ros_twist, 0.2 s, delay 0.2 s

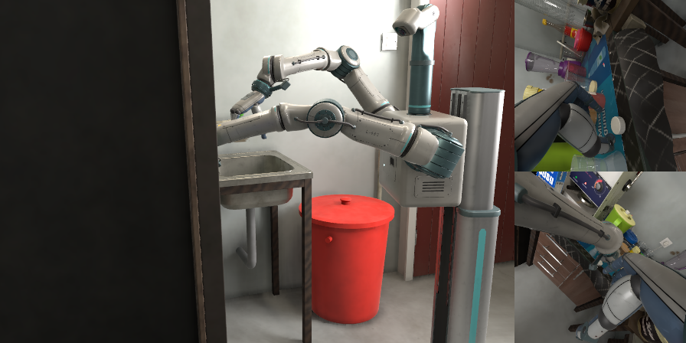R 553 0 207, 0 0 -100, 90 44 0, 65, tips 15 -10 122, 16 103 119, 6 36 87, -9 32 79, -19 32 71. L 807 75 50, 40 31 -86, -68 73 -5, 23, tips 15 -18 122, 15 -77 123, 6 -36 87, -9 -31 78, -18 -32 70. Camera 486 1284 406, 3 -97 -23, -100 -2 -3

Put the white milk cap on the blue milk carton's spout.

right_twist: {linear: {x: 0.000, y: 0.000, z: 0.000}, angular: {x: 0.00, y: 0.00, z: 0.00}}
right_gripper: {position: 0.065}
right_thumb: {thumb_x: 0.000, thumb_y: 0.000, thumb_z: 0.000}
right_index: {index_x: 0.000, index_y: 0.000, index_z: 0.000}
right_middle: {middle_x: 0.000, middle_y: 0.000, middle_z: 0.000}
right_ring: {ring_x: 0.000, ring_y: 0.000, ring_z: 0.000}
right_little: {little_x: 0.000, little_y: 0.000, little_z: 0.000}
left_twist: {linear: {x: 0.010, y: 0.009, z: -0.061}, angular: {x: 0.00, y: 0.00, z: 0.00}}
left_gripper: {position: 0.027}
left_thumb: {thumb_x: 0.000, thumb_y: 0.000, thumb_z: 0.000}
left_index: {index_x: 0.000, index_y: 0.000, index_z: 0.000}
left_middle: {middle_x: 0.000, middle_y: 0.000, middle_z: 0.000}
left_ring: {ring_x: 0.000, ring_y: 0.000, ring_z: 0.000}
left_little: {little_x: 0.000, little_y: 0.000, little_z: 0.000}
